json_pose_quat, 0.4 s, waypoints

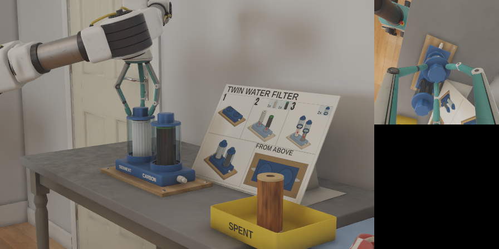R 511 -238 195, 3 0 -100, 97 -23 3, 56, tips 0 -35 200, 30 17 199, -30 17 199. Camera -491 -1642 444, 64 75 -17, 76 -65 -1
{"arm": {"position": [0.511, -0.238, 0.195], "rotation": [0.010, 0.785, 0.619, 0.010], "gripper": 0.056, "thumb": [0.000, -0.035, 0.200], "index": [0.030, 0.017, 0.199], "middle": [-0.030, 0.017, 0.199]}}

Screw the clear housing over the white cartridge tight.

{"arm": {"position": [0.511, -0.237, 0.195], "rotation": [0.008, 0.800, 0.599, 0.009], "gripper": 0.043, "thumb": [0.000, -0.026, 0.200], "index": [0.023, 0.014, 0.199], "middle": [-0.023, 0.014, 0.199]}}
